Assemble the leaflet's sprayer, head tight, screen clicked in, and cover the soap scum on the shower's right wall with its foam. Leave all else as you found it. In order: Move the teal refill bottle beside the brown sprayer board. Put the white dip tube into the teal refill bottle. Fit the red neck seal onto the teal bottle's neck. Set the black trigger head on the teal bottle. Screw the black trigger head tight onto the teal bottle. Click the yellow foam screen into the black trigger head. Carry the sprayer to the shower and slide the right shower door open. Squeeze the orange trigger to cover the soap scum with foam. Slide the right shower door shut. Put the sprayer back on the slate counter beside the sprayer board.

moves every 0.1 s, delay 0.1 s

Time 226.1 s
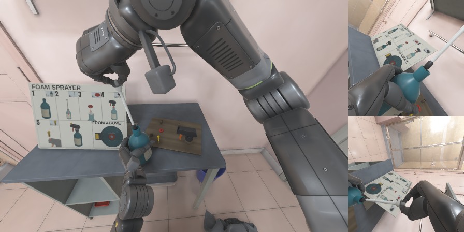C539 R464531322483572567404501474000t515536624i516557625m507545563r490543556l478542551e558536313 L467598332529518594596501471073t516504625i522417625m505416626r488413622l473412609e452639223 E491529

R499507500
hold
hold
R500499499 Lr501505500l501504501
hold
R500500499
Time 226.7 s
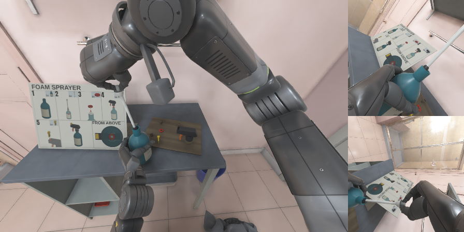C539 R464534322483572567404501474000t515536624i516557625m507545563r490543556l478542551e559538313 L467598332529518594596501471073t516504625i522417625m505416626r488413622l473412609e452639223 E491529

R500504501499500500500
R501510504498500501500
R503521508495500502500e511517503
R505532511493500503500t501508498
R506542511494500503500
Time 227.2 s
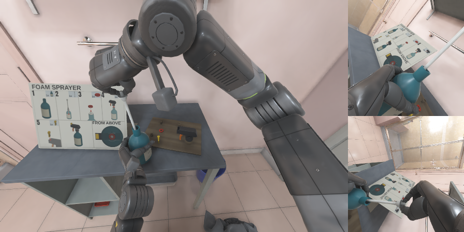C539 R465541325481575564404498474000t515536624i516557625m507545563r490543556l478542551e561541314 L467598332529518594596501471073t516504625i522417625m505416626r488413622l474412609e452639223 E491529

R505548509495500502500
R502549505
R500546501
R499537499
R500528499
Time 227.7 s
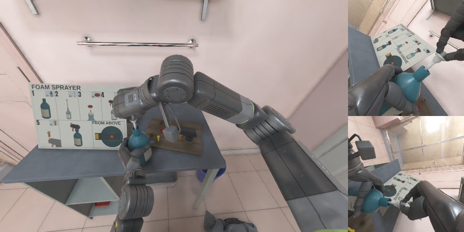C539 R467565328479578559404494474000t515536624i516557625m507545563r490543556l478542551e568559314 L467598331529519594596501471073t516504625i522417625m505416626r488413622l474412609e452639223 E491529

R500521500
R500513500
R499507499
R499502500
hold
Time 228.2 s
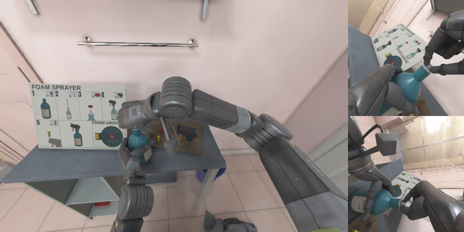C539 R467573328479578559404494474000t515536624i516557625m507545563r490543556l478542551e570566314 L467598332529519594596501471073t516504625i522417625m505416626r488413622l474412609e452639223 E491529

hold
Rt501504499i501496499
Rt499500500i500499500
Rt500499500i500501500
Rt500498500i500501500
Rt500498500i499502500
Rt500497500i499503500 Lt497463500m500511498r500504500l500505501
Rt500492500i499509500m500498503r500498503l500498503
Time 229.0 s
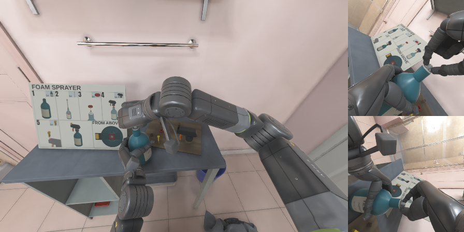C539 R467573328480578559404494474003t515534624i516558626m507545563r490543556l478542551e570566314 L467598331529519594596501471073t516504625i522417625m505416626r488413622l474412609e452639223 E491529

Rt500491500i499510500m500499504r500499503l500499503
Rm500499507r500498506l501498506
Rr500499504l500500504
Rm499500502r500500503l500500503
Rm499500502r500500502l500500502
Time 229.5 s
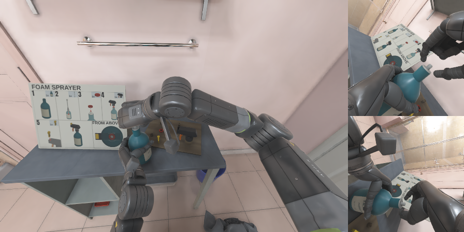C539 R467573328479578559404494474017t515525624i515569626m507544570r490541562l479540556e570566314 L467598331529518594596501471071t516502625i522417625m505416626r488413622l473412609e452639223 E491529

R500497500m500500502r500500502
R500494500m500500502r500500502
R499488499m500500502r500500502l501500501
R499481499m500500502r500499501
R499480499m500500502r500499501l500499501
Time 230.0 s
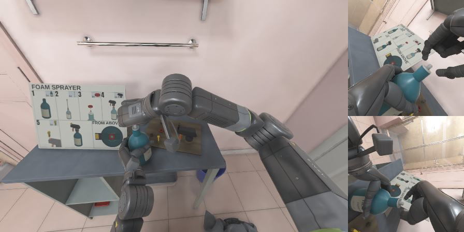C539 R467571328479578559404494474017t515524624i515570626m506543572r490541565l478540559e570564314 L467598331529518594596501471071t516502625i522417625m505416626r488413622l473412609e452639223 E491529

R500484499
R500491499
R500496500
Rl501500500
hold
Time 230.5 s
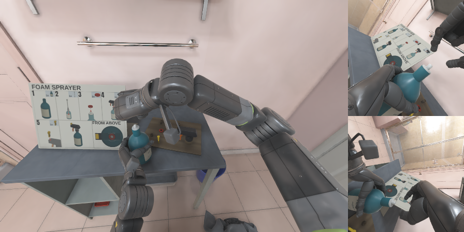C539 R467565328480578559404495474017t515524624i515570626m506543574r490540566l478539560e568560314 L467598331529518594596501471071t516502625i522417625m505416626r488413622l473412609e452639223 E491529

hold
Rt500499500i500501500
Rt500492501i499510501
Rt500479502i499523501
Rt500470500i500529499
Rt501473497i502524497
hold
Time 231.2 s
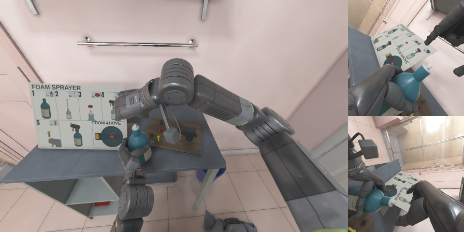C539 R467565328479578559404494474057t514499626i514598626m506543574r490540566l479539560e568560314 L467598331529518594596501471071t516502625i522417625m505416626r488413622l473412609e452639223 E491529

Ri500505498
hold
Ri500501500
hold
hold
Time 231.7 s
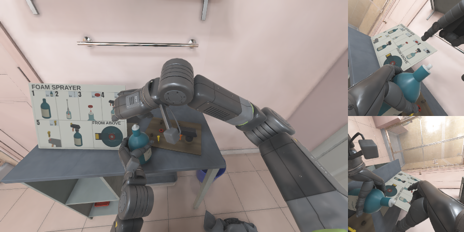C539 R467565328479578559404494474072t515488623i515606623m506543574r490540566l479539560e568560314 L467598331529518594596501471071t516502625i522417625m505416626r488413622l473412609e452639223 E491529

hold
R501503503499501500500t500505502i500495502
R503508508498503500500t500511502i500489502
R507517517497507499500t500512501i500489501
R510525525495510499500t500511500i500489498e509509497
R513532532494512498500i500489491
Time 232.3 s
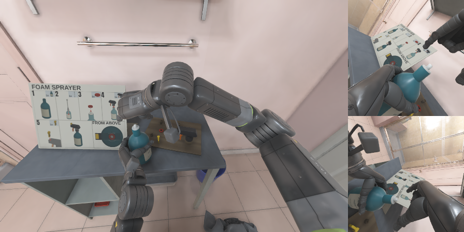C539 R469568331482580558402494479058t515496625i516595626m506543574r490540566l479539560e570562314 L467598332529518594596501471071t516502625i522417625m505416626r488413622l473412609e452639223 E491529

R515535536494514498500i500487483 Lt497464500i498522497l501506501
R516538538493515498500t500501497i501489485
R517538539493515499500t500505493i501491492
R517537538493515498500t500511484i500497498
R516537537494514498500t500510484i500497500
